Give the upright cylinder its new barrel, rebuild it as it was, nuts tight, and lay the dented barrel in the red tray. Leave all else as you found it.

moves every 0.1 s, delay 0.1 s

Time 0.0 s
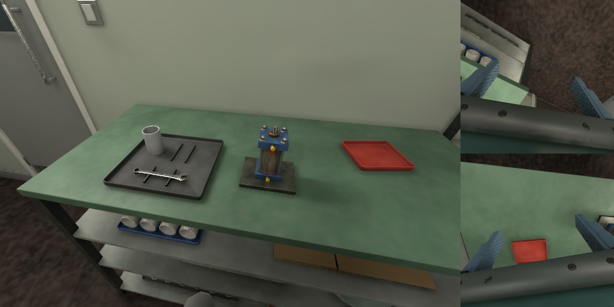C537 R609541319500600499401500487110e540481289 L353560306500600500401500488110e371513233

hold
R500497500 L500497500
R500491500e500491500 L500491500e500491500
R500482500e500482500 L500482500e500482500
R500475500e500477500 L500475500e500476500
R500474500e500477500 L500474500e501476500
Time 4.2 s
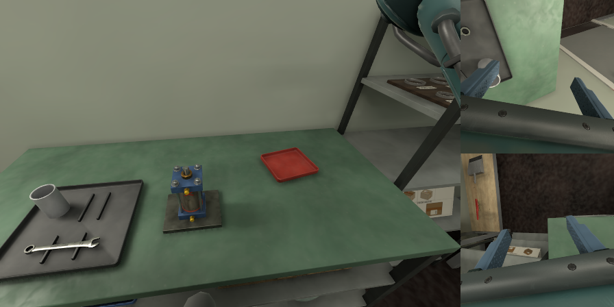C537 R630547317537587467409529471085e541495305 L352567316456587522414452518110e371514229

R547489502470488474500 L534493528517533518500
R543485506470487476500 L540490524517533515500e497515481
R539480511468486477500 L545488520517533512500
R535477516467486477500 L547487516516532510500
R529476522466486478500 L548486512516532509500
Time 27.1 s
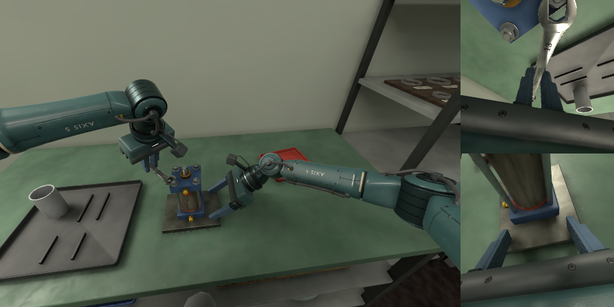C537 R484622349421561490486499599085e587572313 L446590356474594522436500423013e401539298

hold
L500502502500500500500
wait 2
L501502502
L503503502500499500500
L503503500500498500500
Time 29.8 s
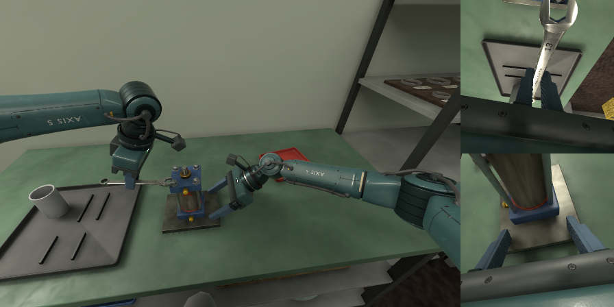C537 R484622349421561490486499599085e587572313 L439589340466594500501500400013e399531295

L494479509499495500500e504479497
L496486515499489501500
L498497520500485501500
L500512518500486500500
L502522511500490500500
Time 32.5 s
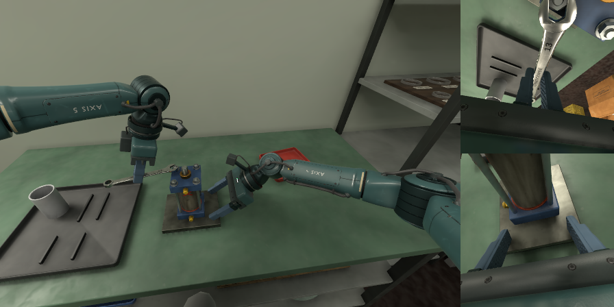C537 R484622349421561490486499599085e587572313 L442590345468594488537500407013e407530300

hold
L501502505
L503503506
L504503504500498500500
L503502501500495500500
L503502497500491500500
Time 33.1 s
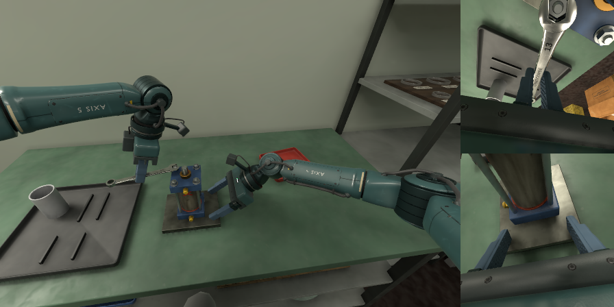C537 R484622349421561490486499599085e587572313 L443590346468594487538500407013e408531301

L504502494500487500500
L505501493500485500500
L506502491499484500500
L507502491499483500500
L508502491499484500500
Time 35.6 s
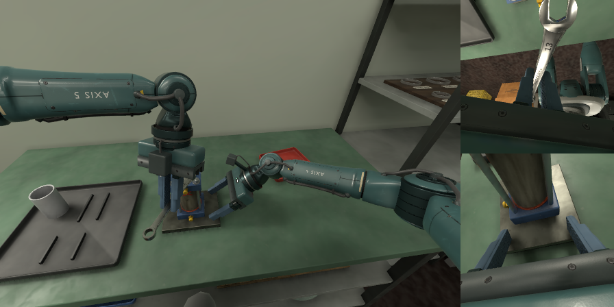C537 R484622349421561490486499599085e587572313 L471584317490594467596500471013e411523300

L502515503
L499506503500499500500
hold
hold
L500501502
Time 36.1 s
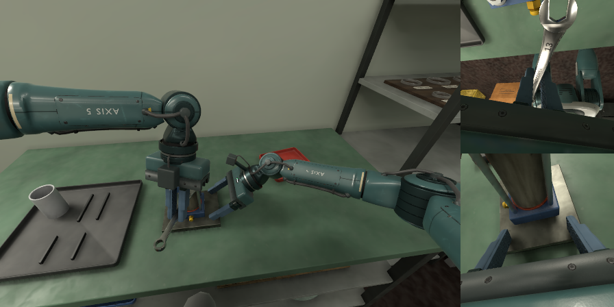C537 R484622349421561490486499599085e587572313 L473590317491594467597500474013e412527302

hold
L500501503
L500500505
L500500507
L500501506
L501502505
L502501505
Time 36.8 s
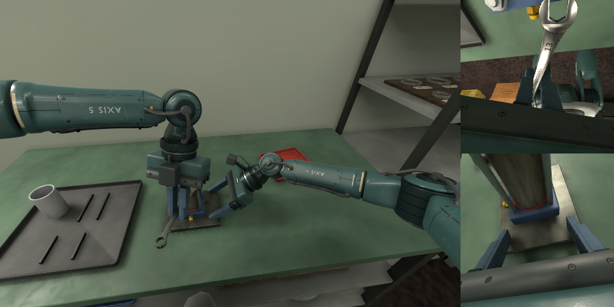C537 R484622349421561490486499599085e587572313 L473590318491594467596500473013e413527302

L503501505
L504501504500498500500
L504501503500497500500
L505501503500495500500
L505501504500494500500
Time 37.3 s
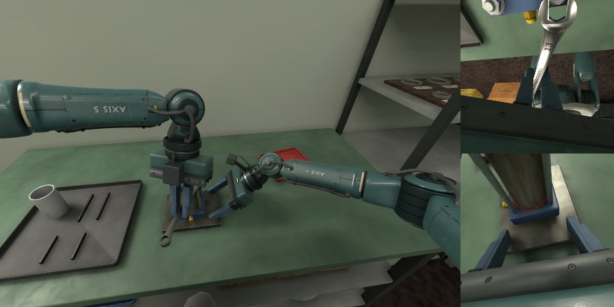C537 R484622349421561490486499599085e587572313 L474590319492594467597500476013e414527303

L505501504499493500500
L504501503499495500500
hold
hold
hold
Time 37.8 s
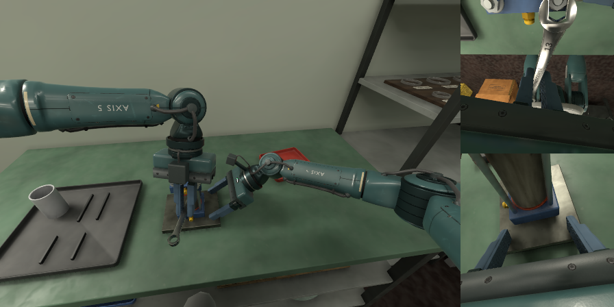C537 R484622349421561490486499599085e587572313 L477590319495594466599500486013e415527303

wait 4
L499501504
L498502507
L499502507500498500500
L502502505500495500500
L506502503500491500500
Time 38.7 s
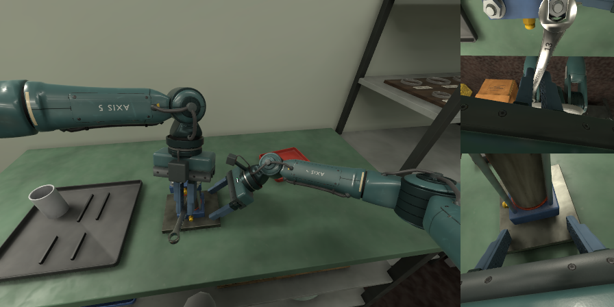C537 R484622349421561490486499599085e587572313 L476590321495594466599500487013e415527303

L509502502500487500500
L510501502500485500500
L513501503500483499500
L514501503500483499500
L514502504500484499500
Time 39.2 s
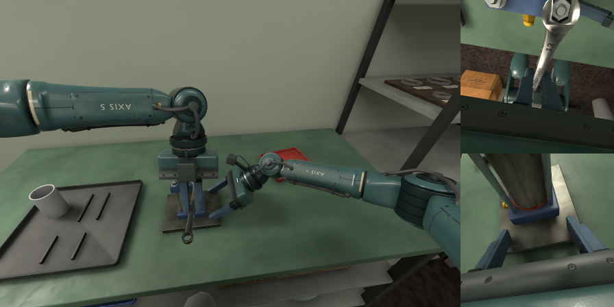C537 R484622349421561490486499599085e587572313 L481590321502594466600501508013e416527303

L510501504500489499500
hold
hold
hold
L508502504500490499500
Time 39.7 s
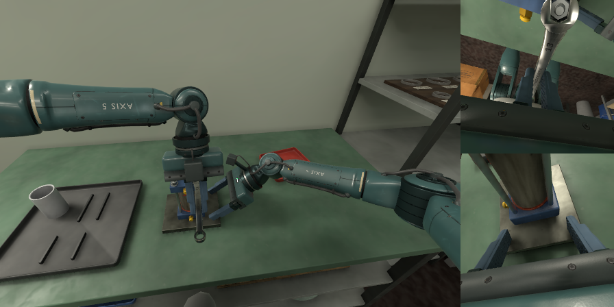C537 R484622349421561490486499599085e587572313 L483590321506594466598500519013e416527303

L514502506500482500500e503496500
L517502509500477500500e504495500
L516501509500478500500
L514500503500485499500
L512497496500494499500
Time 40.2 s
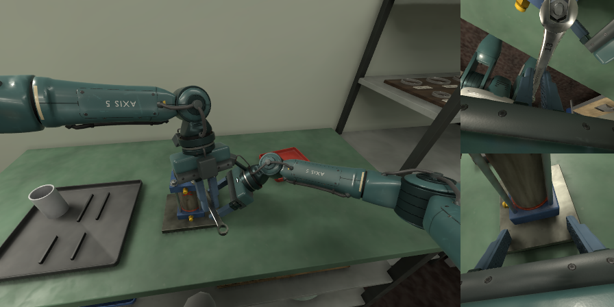C537 R484622349421560490486499599085e587572313 L490590324516594470588500548013e418525304

L509490493
L505482494499502500500
L494478494499506500500
L480479492499512500500
L460486489500521499500
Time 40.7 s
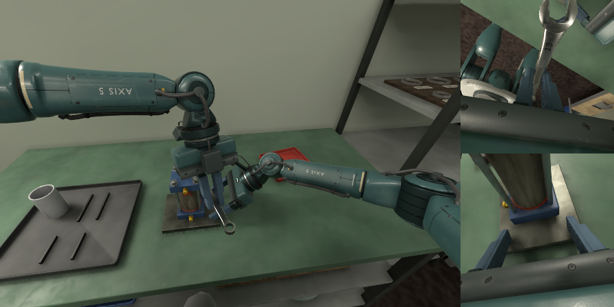C537 R484622349421560490486499599085e587572313 L491582319516594470589500545013e418522303

L443495487499529499500
L432499487499534500500
L430500489499535500500
L430500493499535500500e462503474
L429500497499536500500
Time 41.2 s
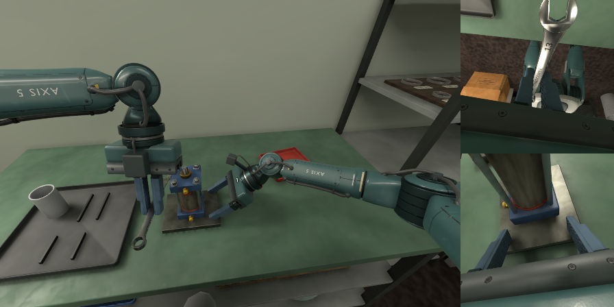C537 R484622349421561490486499599085e587572313 L464579312501594466600499499013e400523293

L428499500499536500500
L428500503499537500500e469499467
L429501507498537500500e475490466
L429503510498539500500e476494465
L430510513498539499500e476506467
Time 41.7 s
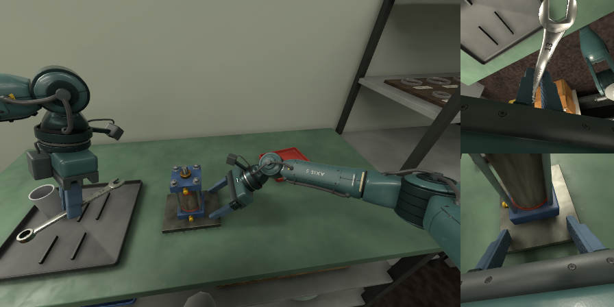C537 R484622349421561490486499599085e587572313 L424579312479594473574498433013e383523277

L433519515499539499500e477514468
L441533516499536500500
L452545515499531501500
L467557512499522501500
L481564509500514500500
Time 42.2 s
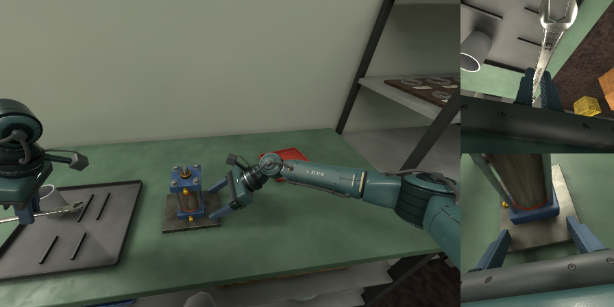C537 R484622349421561490486499599085e587572313 L394594318467594489522496402013e373530263

L492563506500507500500
L497557503
L500543502
L500529502
L500519502
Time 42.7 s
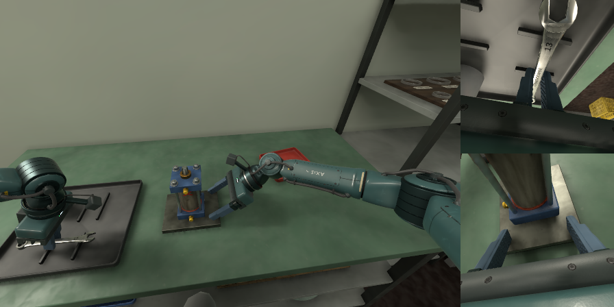C537 R484622349421561490486499599085e587572313 L391619319466594492513496401013e372540266

L500514502
L500509502
L500504502
hold
hold
R504521496 L500501501500500500518
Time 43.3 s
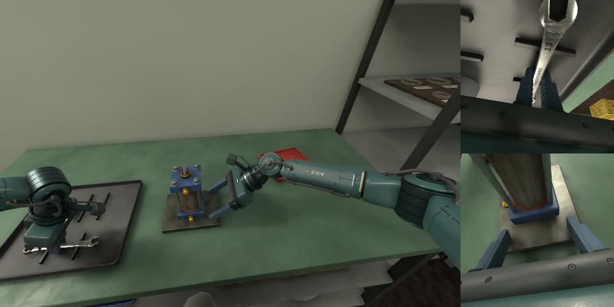C537 R484622349421561490486499599085e587572313 L391625319466594492513496401013e373542267

R504518496
R504517497
L500500502
L500493502
L500482502
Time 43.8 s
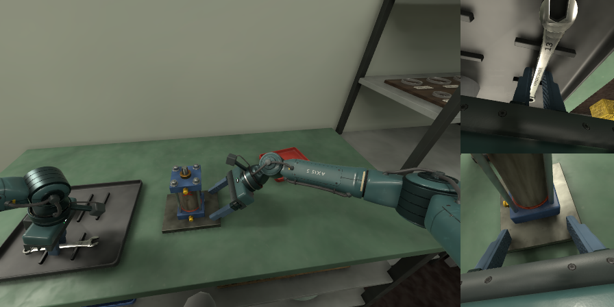C537 R485622349422562490486499599085e588572313 L391625319466594492513497401022e373542266

L500467501
L500454501
L502444503499502499500
L506440505499505499500e499479492
L516443508500513498500e502478497
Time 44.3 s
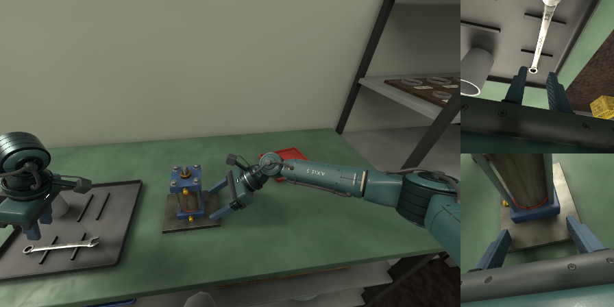C537 R485622349422562490486499599085e588571313 L392602319467594493511497401031e371536262

L528448512500522496500
L542460517499532494500
L553473520498540493500
L559487521497545492500
L561497521496546492500e518492528
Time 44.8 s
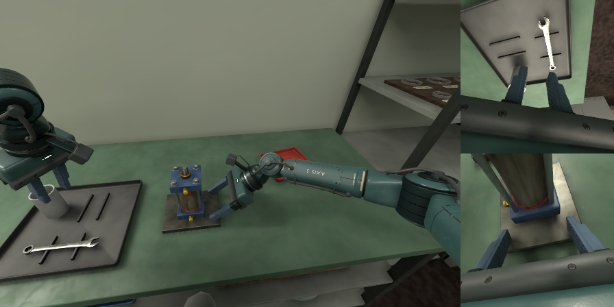C537 R485622349422562490486499599085e587572313 L412580326476597508459498409031e374527265

L562502520494547493500e522493532
L563504520493547494500e525498535
L562505519492547494500e530501537
L560505518492547495500e534502537
L556504517492544497500e538502536
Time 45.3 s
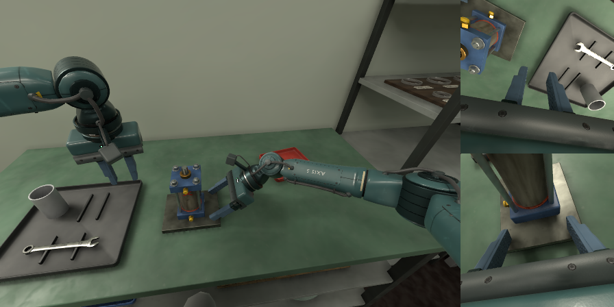C537 R485622349422562490486499599085e588571313 L444580336496600509404498472031e387524282

L551504515493540498500
L539504511494531499500
L524503508497520500500
L511501505499510500500
hold
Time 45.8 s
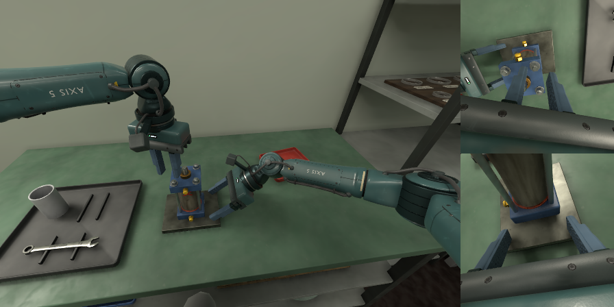C537 R485622349422562490486499599085e588571313 L465582341500600500404500528031e404526297

hold
L499502501500500500500
L500503502499500500490
R503515498 L500509502499501500500
L500516502500502500500
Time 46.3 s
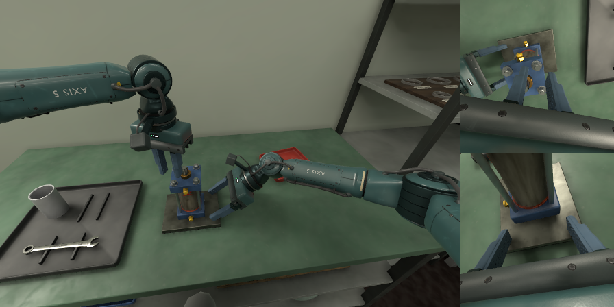C537 R485622349422562490486499599085e588571313 L465582341500600500404500529028e405526298

R502514498 L500520501500502500500
L500518501
L500512501
hold
hold
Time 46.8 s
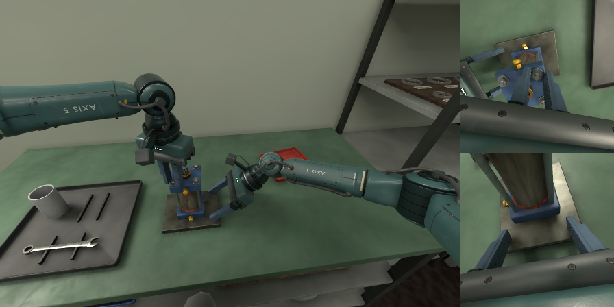C537 R485622349422562490486499599085e588571313 L465589341500600500405500531021e405530298

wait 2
L500501502500500500489
L500501502500496500500
L500501502500475500500
L499501501500452500500e502494500
L499501501500440501500
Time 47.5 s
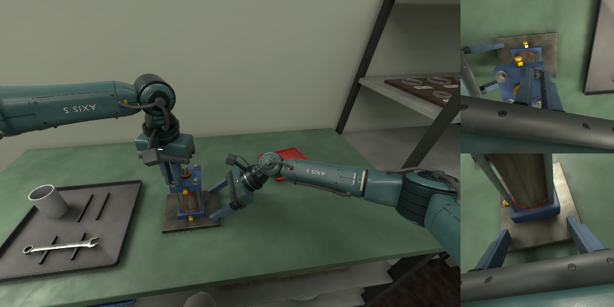C537 R485622349422562490486499599085e587571313 L465589341500600500400500507013e405530298

L500501501501439501500
L500501501501439501500
L500501502501438500500e502492499
L500501502500437500500
L500501502501438500500
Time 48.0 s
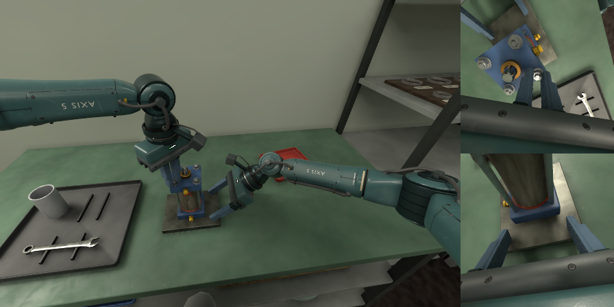C537 R485622349422562490486499599085e588571313 L465589341500600500449500414013e406526298

L500501502501438500500e503491499
L500501502501437500500
L500501503501437501500
L500501503501438501500
L500501503501438501500e504490499
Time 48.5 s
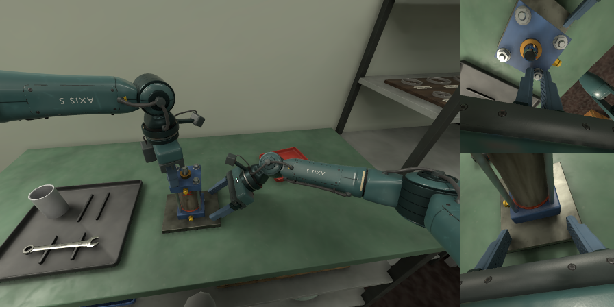C537 R485622349422562490486499599085e588571313 L465589341500600499556500417013e407522297

L500501503501438500500
L500501503501437501500
L499501504501438501500e506488498
L499501504501438501500e507486497
L499501504501438501500
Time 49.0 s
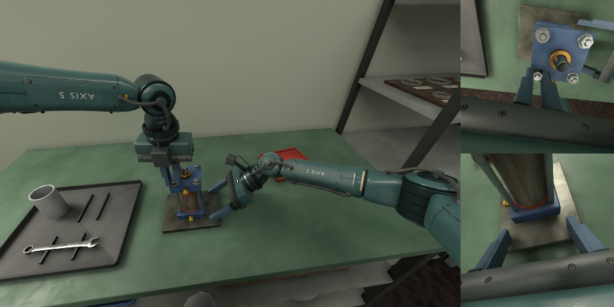C537 R485622349422562490486499599085e587571313 L465589341501600499599500514013e409517297

L499501504501437501500
L498501503501437501500
L498501503501437502500
L498501503501442502500
L498501503501463501500
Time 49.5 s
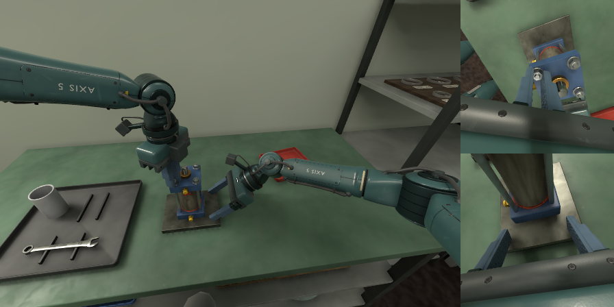C537 R485622349422562490486499599085e587571313 L466589341501600500541500591013e412511295

L498501503500485500500
hold
L498501503500500501500
hold
L498501502500503501510
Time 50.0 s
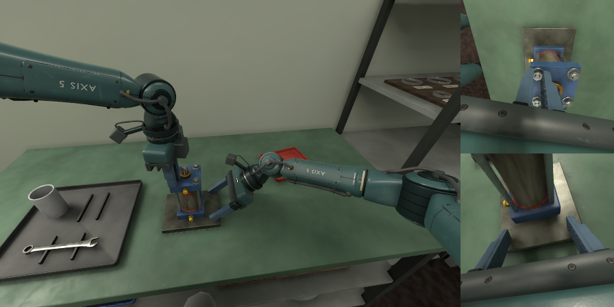C537 R485622349422562490486499599085e587571313 L466589341500600500508500600013e413509295

L498501502500517500508
L498501502500534500500e496504501
L499501502499548500500
L500501501499557500500
L500502501499561499500
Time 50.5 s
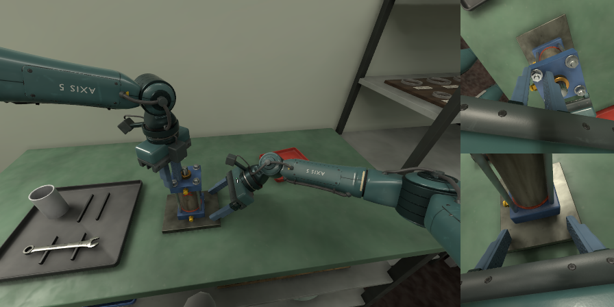C537 R485623349422562490486499599085e587571313 L465589341500600500557500582021e412511295

L500502501499563499500
L500501502499563499500
L500500502499562499500e496508501
L500501501499562499500
L500501501500562499500
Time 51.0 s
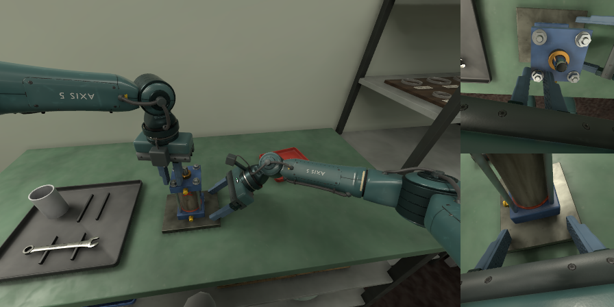C537 R485622349422562490486499599085e587571313 L465589341500600499600500495021e408518297

L500501501500562499500
L500501502499562500500
L500501502499562500500e499507502
L500501502499562500500
L500501501499562499500
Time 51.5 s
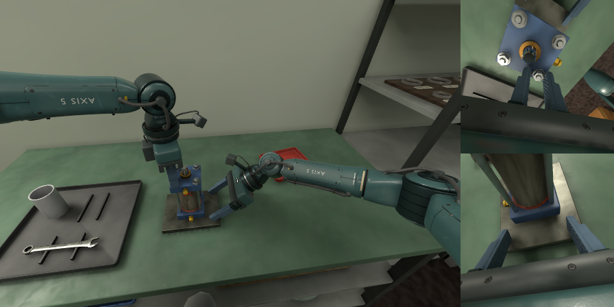C537 R485622349422562490486499599085e587571313 L465589342500600500528500404021e407523297

L500501501499562499500
L500501501499562499500
L500501501499563499500e499506501
L500501501499562500500
L500501501500562500500
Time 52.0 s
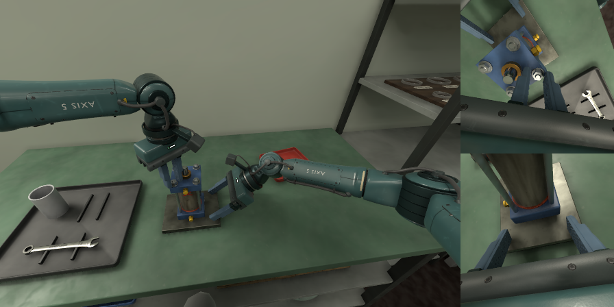C537 R485622349422562490486499599085e587571313 L465589341500600500426500433021e405527298

L500501501499562499500
L500501502499563499500e500504501
L500501502499562500500
L500501501500558500500
L500501501499537500500
